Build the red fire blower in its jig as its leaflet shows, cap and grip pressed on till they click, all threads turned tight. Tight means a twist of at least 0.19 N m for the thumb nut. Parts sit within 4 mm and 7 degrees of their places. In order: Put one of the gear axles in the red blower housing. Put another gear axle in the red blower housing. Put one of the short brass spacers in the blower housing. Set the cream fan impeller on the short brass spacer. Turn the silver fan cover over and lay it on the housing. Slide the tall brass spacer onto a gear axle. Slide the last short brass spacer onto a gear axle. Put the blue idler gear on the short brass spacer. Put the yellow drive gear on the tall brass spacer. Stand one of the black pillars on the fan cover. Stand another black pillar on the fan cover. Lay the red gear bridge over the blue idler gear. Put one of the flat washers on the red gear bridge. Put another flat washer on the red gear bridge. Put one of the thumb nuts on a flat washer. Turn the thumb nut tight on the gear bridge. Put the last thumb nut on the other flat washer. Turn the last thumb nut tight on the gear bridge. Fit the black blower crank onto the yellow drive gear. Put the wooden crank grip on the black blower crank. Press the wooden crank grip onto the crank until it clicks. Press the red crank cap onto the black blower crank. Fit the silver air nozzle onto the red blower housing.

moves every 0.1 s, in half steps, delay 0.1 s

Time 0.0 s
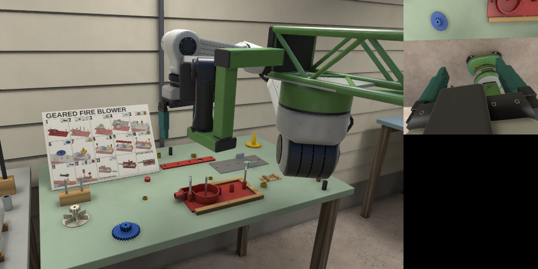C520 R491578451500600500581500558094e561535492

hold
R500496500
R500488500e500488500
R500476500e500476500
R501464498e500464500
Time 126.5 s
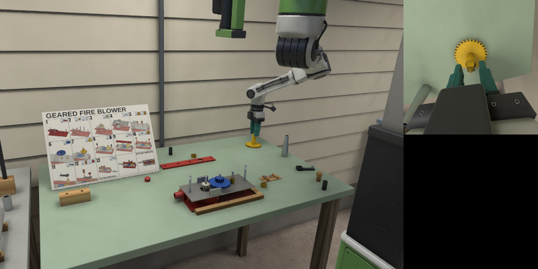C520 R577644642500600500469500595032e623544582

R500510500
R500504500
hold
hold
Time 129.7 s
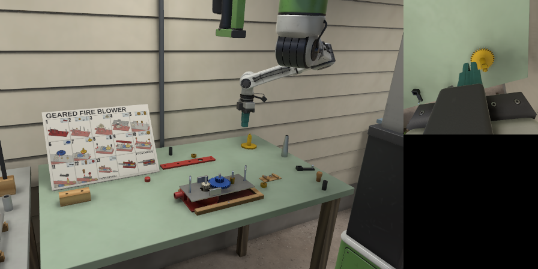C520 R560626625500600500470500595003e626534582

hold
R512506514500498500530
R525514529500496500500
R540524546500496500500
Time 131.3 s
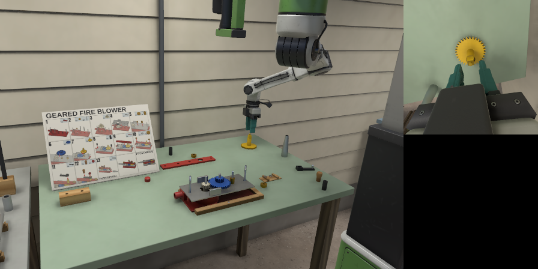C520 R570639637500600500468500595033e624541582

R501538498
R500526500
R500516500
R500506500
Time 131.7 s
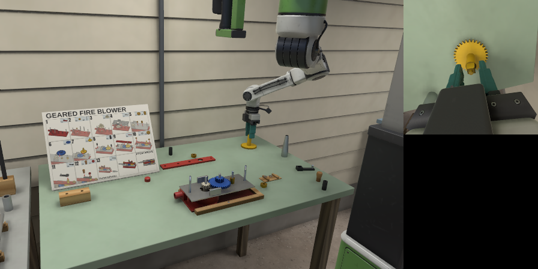C520 R570645637500600500469500595033e622545582

R500502500
hold
hold
R500498500500500500474
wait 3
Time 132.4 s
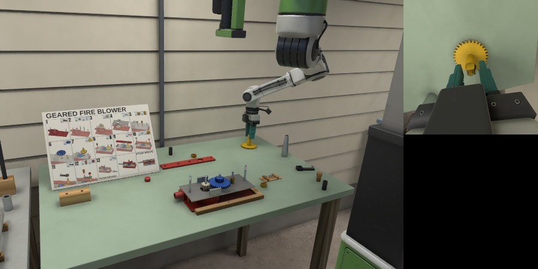C520 R570645637500600500469500595025e622545582

hold
hold
hold
hold
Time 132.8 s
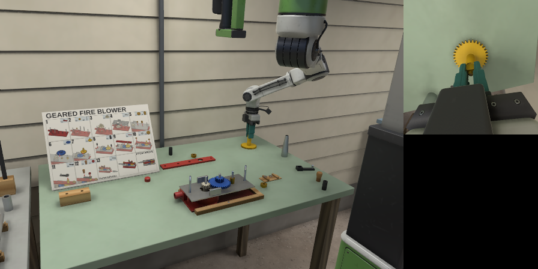C520 R570645637500600500469500595014e622545582

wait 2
R500484497
R495466494
R475448476
R454438455e510462503
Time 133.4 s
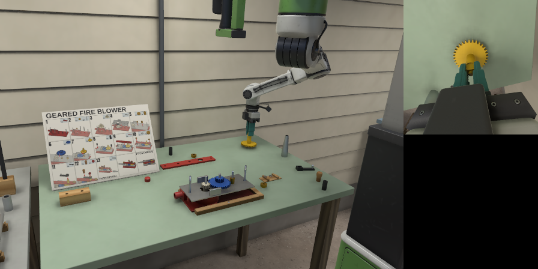C520 R567637634500600500469500595014e624542582

R441438442e506460505
R440446440e501468506
R449458448
R463468462
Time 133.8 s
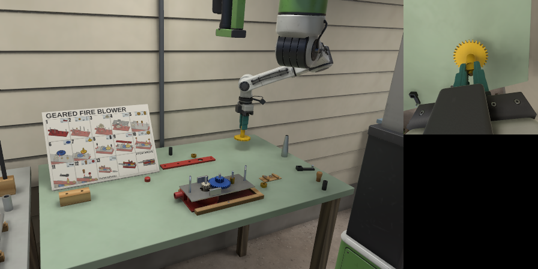C520 R556627623500600500469500595014e625535583

R480482480
hold
hold
hold
hold
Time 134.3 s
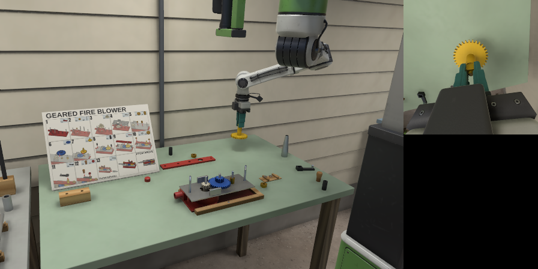C520 R554625621500600500469500595014e624534583

hold
B494502500
B485505500
B474509500
B464512500
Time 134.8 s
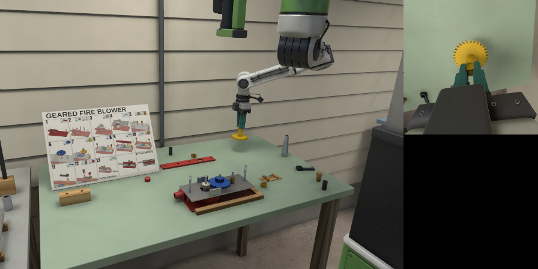C520 R555625615500600500469500595014e625534577

R500498497 B455514499
B448517499
B443519500
B440520500
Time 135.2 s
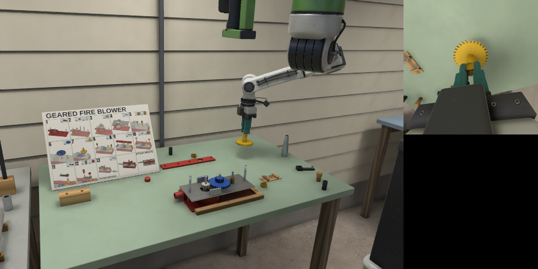C520 R559625592500600500469500595014e629534554

B438520500
B438520499
B441519500
B447518500
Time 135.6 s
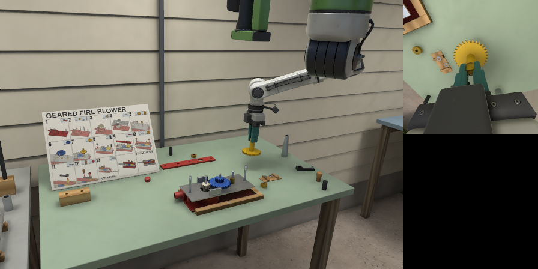C520 R563625564500600500469500595014e633534526

B453516500
B461513499
B470509500
B481506500
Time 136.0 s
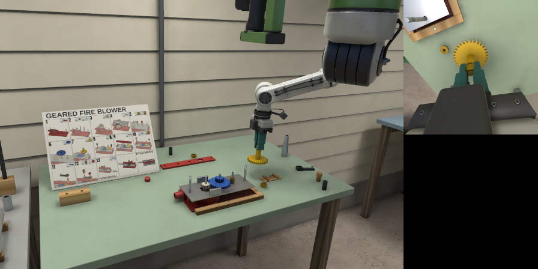C520 R566625546500600500469500595014e636534508

B492503500
hold
hold
hold
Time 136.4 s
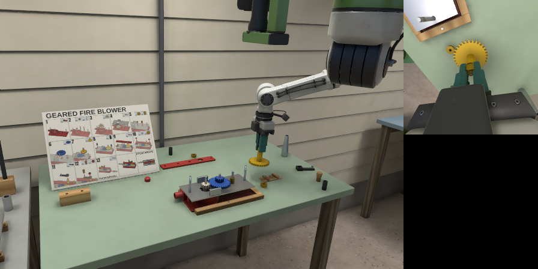C520 R566625544500600500469500595014e636534506

hold
hold
R493480492500498500500
R483462482500496500500
R465452466500494500500
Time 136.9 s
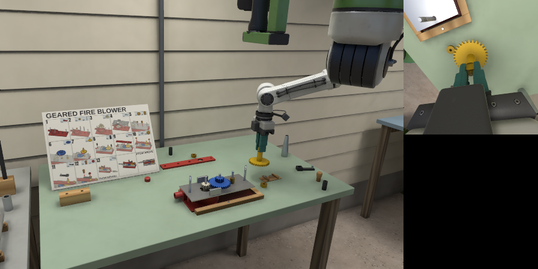C520 R565623543500600500468500595014e637532506

R450454450500492500500
R440462440500492500500e475480516
R437470437500492500500
R434476435500492500500
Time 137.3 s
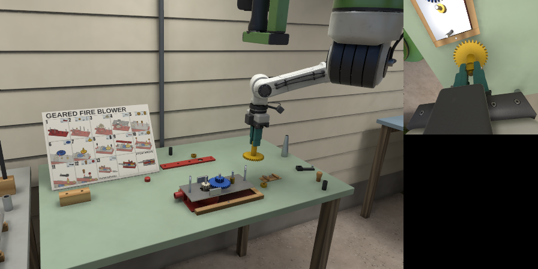C520 R555614532500600500463500593014e632528509

R434480432498492499500
R434488435497492500500
R437496437499492502500e450510520
R454514455500492500500e461510515
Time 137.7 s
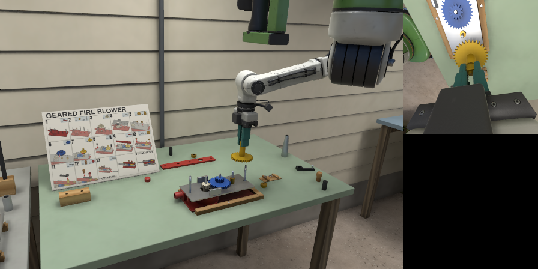C520 R541611518500600500458500591014e622530513

R475526473500494500500
R490520490
hold
R500500500
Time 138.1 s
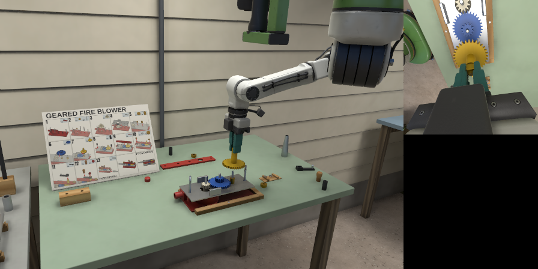C520 R536615513500600500455500589014e619532514

hold
hold
R500512500
R502524501
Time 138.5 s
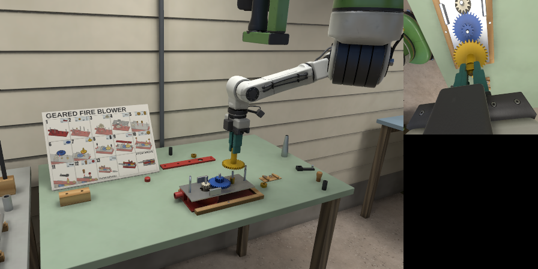C520 R536615513500600500455500589014e619533514

R500528500
R500520500
R500514500
R500508500
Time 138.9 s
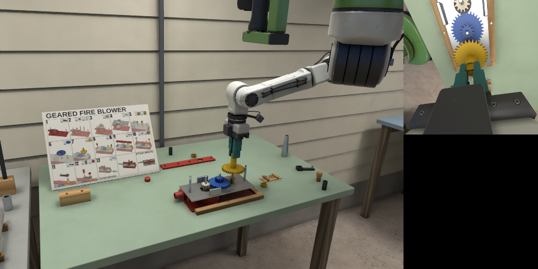C520 R536621513500600500455500589014e618536514

R501508498
R501508498
R501516498
R501526498500500500500
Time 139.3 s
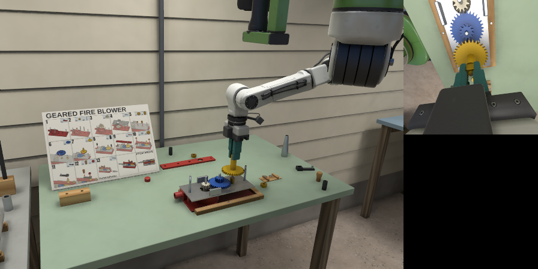C520 R536621513500600500455500589014e618537514

R501530498
R502534497
R504536498
R506536499
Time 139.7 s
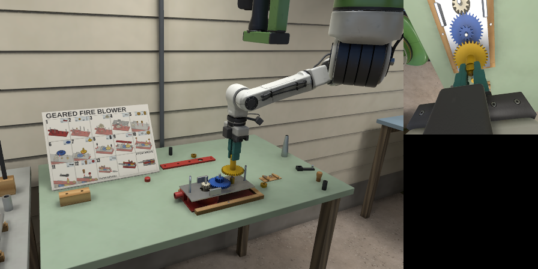C520 R535622513499600501455499589014e618538513

R506540499
R506544499
R506546499
R506548499
hold
R499502502500500500500
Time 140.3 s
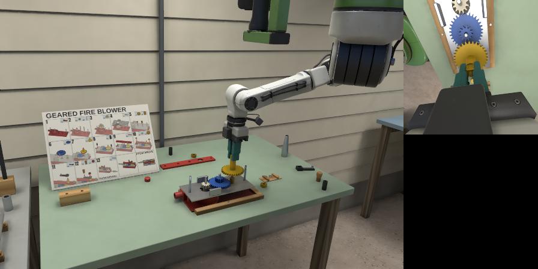C520 R535622513500600501455499589014e617538514

hold
hold
hold
hold
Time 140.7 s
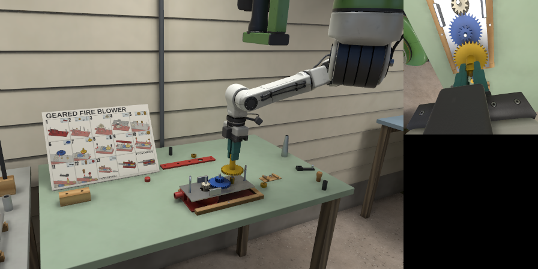C520 R535622514499600501455499589014e618538514

R501500498
R501498498
hold
R502494501
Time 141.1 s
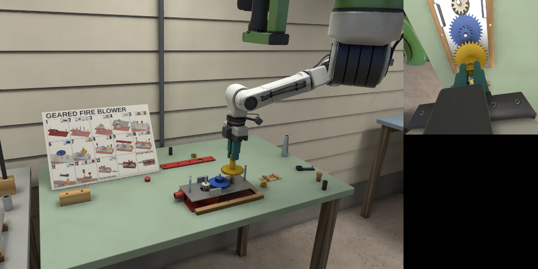C520 R535622514499600501455499589014e618538514

R502490501
R504492498496500505500
R506496495494500508500
hold
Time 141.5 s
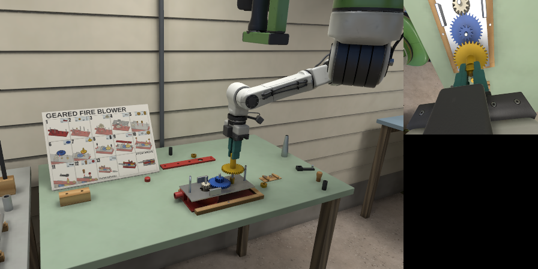C520 R536621513497600499455500589014e620538513

hold
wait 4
R500500500
R500504500
R500506500499500502500
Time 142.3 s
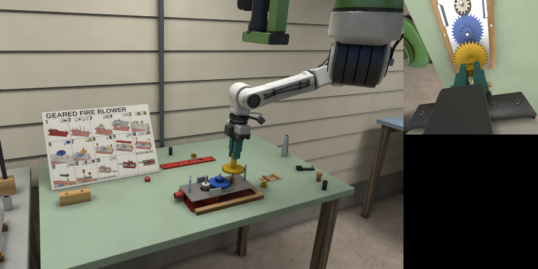C520 R536621513496600498455500589014e621538512

R500508500
R500508500
R501508498
R501508498
